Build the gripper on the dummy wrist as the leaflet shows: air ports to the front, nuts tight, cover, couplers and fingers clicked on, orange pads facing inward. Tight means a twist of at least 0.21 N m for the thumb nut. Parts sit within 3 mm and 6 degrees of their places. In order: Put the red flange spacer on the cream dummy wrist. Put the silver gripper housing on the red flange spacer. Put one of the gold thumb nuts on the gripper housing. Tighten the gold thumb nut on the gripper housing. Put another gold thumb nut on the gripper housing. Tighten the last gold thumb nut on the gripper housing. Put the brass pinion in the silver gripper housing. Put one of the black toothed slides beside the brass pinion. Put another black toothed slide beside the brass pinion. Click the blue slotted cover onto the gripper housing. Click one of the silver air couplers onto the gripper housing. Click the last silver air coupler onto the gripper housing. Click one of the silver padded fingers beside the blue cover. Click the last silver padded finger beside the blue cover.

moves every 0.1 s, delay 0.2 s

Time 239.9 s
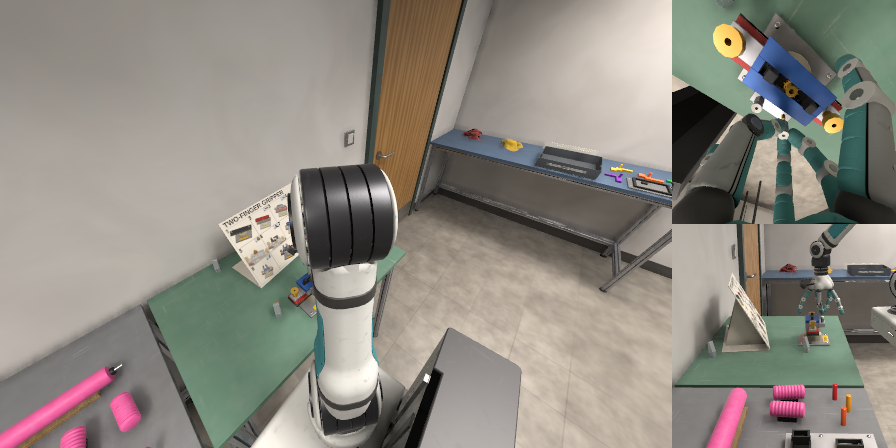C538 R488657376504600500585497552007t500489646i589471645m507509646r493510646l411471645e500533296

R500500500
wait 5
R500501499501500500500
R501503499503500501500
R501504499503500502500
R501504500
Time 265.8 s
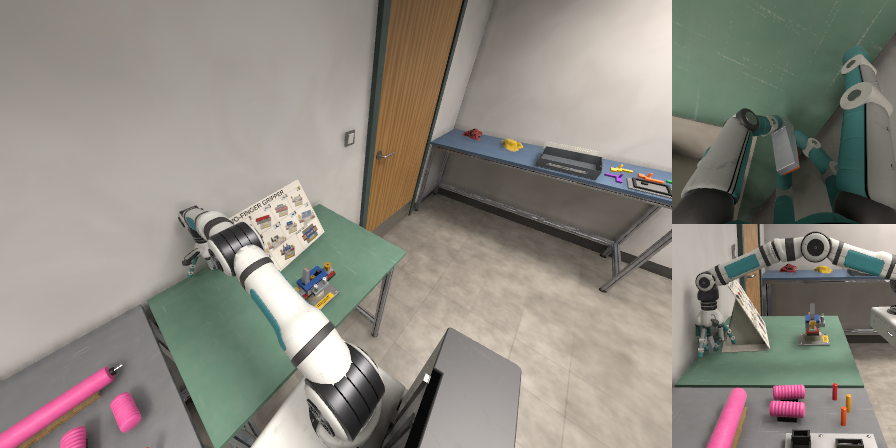C539 R372678407499600501469498595018t500483646i595469643m509514646r490514646l408470644e444586338

R497491468510501507500
R497491464511501508500i498500501r505487493
R497489459512501510500
R502485457513500511500
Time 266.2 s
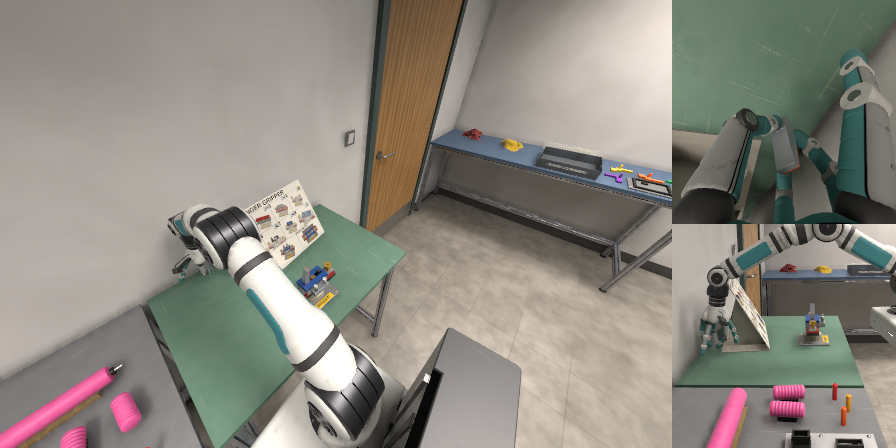C538 R370674395489598516472482594018t500483646i594470643m509514646r490514646l411471645e448567327

R514478460513497511500
R526472469511494509500m495487492
R536468482508493504500
R541468494506493500500
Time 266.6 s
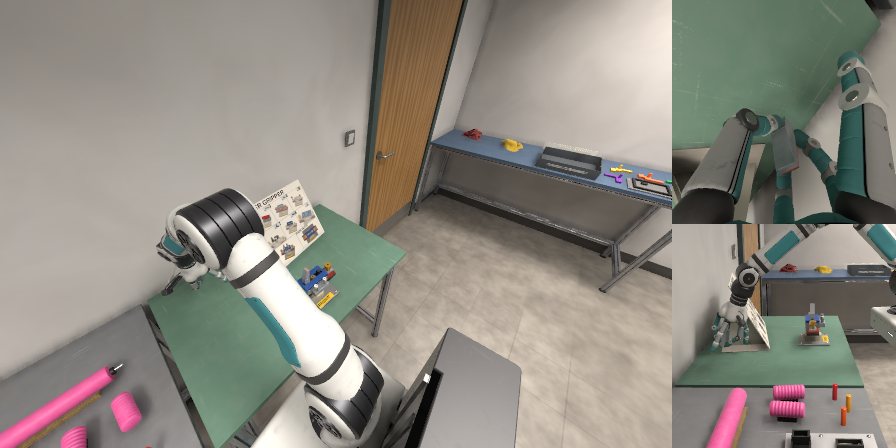C538 R374664379473590533472460587018t500483646i592470644m509514646r490514646l411471645e460549312

R543469502505492498500
R544470505505492496500
R545470507505492495500
R545470507505491494500t500517490m496487493r505488493
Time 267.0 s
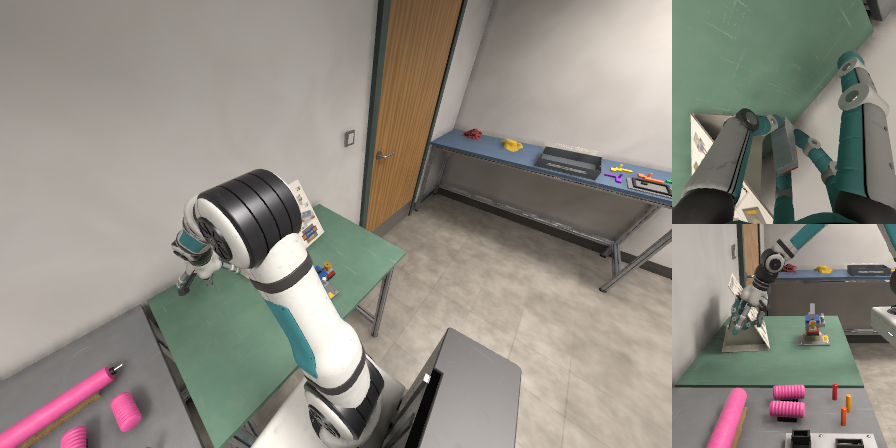C538 R392651378470588538462453580017t500483646i592470644m509513646r490513646l411471645e477538303

R545471509505489493500
R545473511505487491500
R546476514505485489500
R546478516505483488500
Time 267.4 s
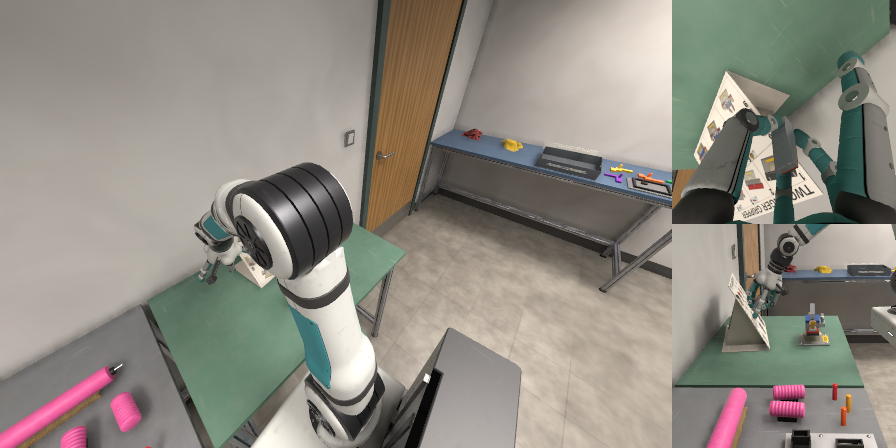C538 R411639382472587540445451568017t500483646i592470644m510513646r490513646l411471645e491534294

R546480518505481486500
R546482520505478485500r504487493
R546485522504475483500
R547490522502473482500
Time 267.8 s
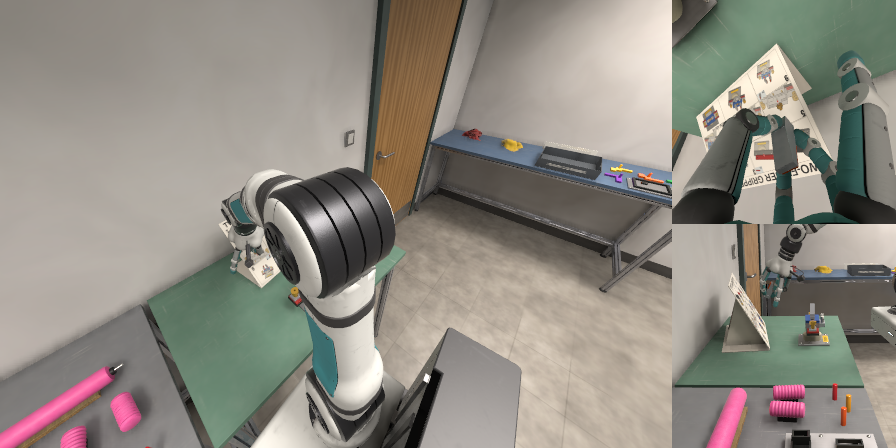C538 R431630389478589540419460544017t500483646i592470644m510513646r490513646l411471645e498532289

R547495518500471482500
R547500513498469482500
R546508504496468483500
R545515497494467484500
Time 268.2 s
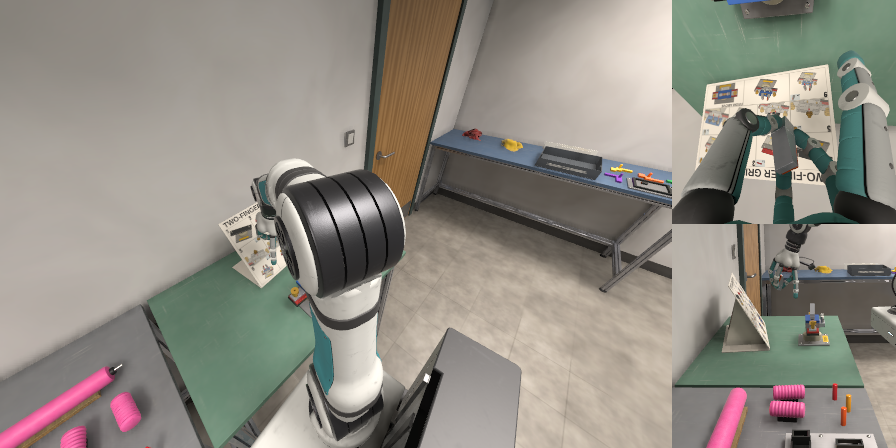C538 R451628396486594532401484504017t500483646i592470644m510513646r490513646l411471645e499532290

R543521489492467485500
R540526483490467487500m497487494
R537528480489468490500
R535529479488470492500
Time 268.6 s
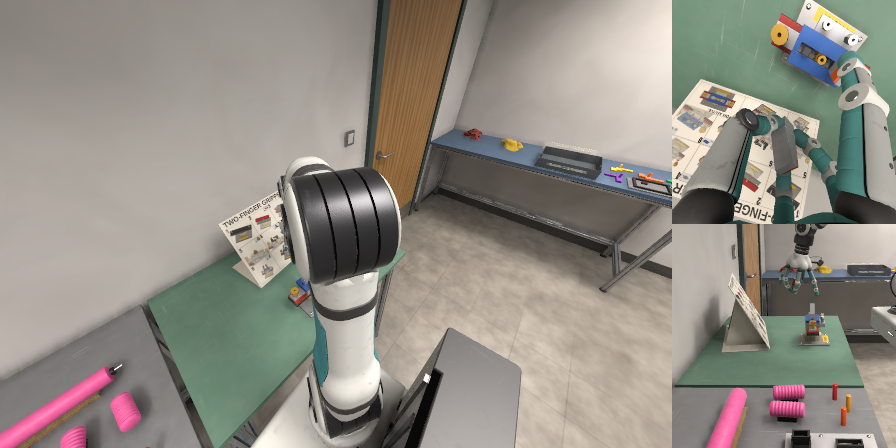C538 R470637392494599516410502456018t500483646i592470644m510513646r490513646l411471645e499533293

R527527484491477495500
R518525489494485497500
R509520495497493498500
R503516498r503487494
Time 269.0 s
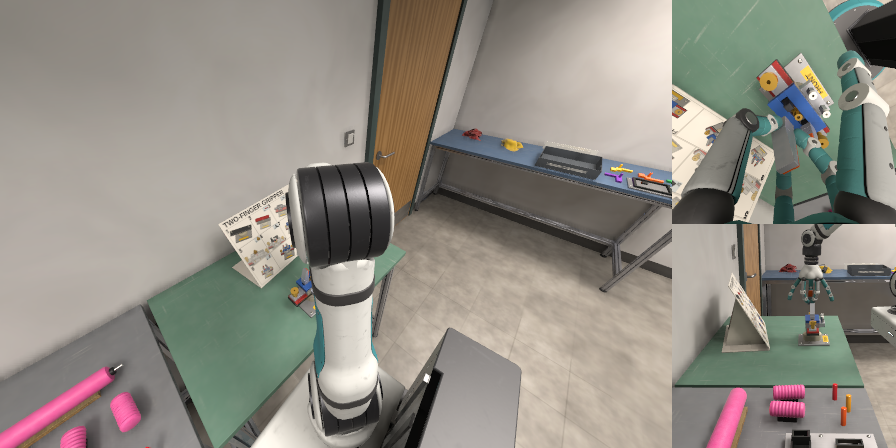C538 R481649384499600501431500428018t500483646i592470644m510513646r490513646l411471645e499534299

R500509499500500500500
hold
hold
hold
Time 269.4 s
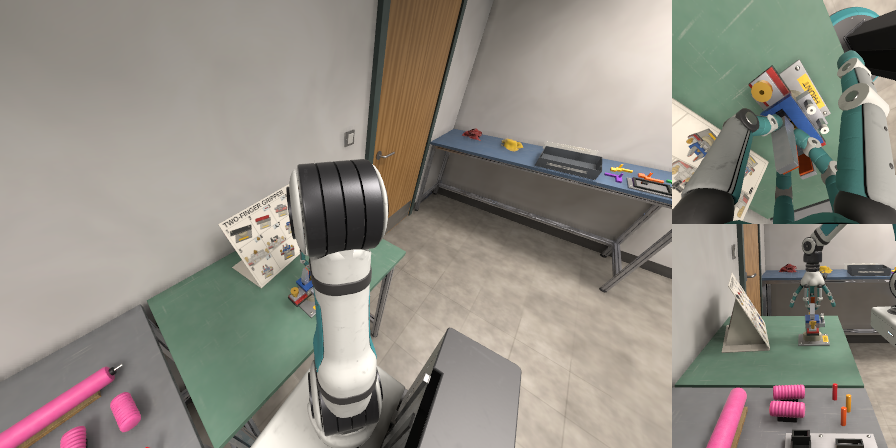C538 R482654384499600500432500426018t500483646i592470644m510513646r490513646l411471645e499534301

hold
hold
R500499500
hold
R500500500
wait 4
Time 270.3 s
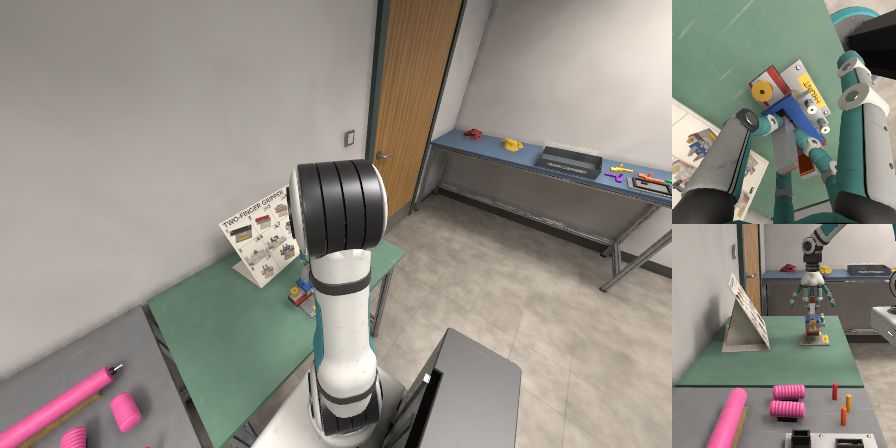C538 R482654384500600500432500426018t500483646i592470644m510513646r490513646l411471645e499534301

hold
R500500499500501501500
R501502499500503501500
R501503499501503501500
R501504500t500518489r502486493
R501505500
R501506499
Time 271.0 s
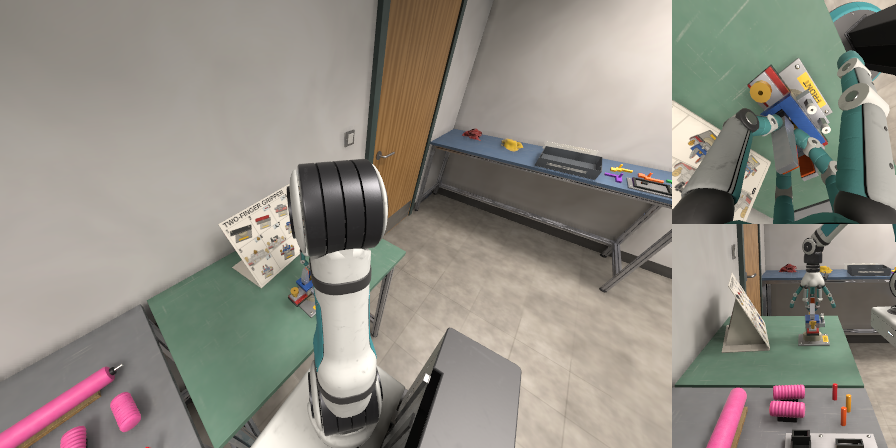C538 R482655384498600501430499429018t500483646i592470644m510513646r490513646l411471645e499534302

R500505499
R500505500
R501504500
hold
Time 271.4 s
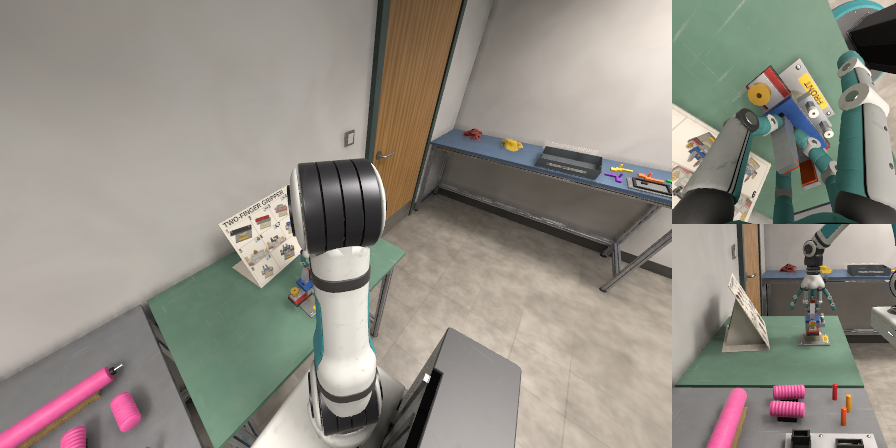C538 R482658384498600501430499429018t500483646i592470644m510513646r489513646l411471645e498535303

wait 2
Rt500521486m496484491r505484491l499500500
R500500499t500527480m492479486r509479486
R500502499t500528479m491478485r510478485
R500505499l501500500
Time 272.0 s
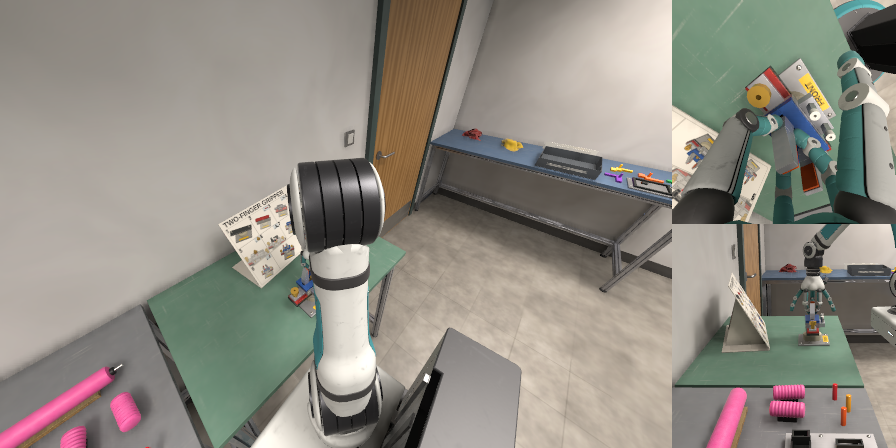C538 R482659384498600501430499429017t500483646i592470644m510513646r489513646l410471645e498535303

R501507499r509478485
R501509499
hold
Rt500526482m486481485r514481485
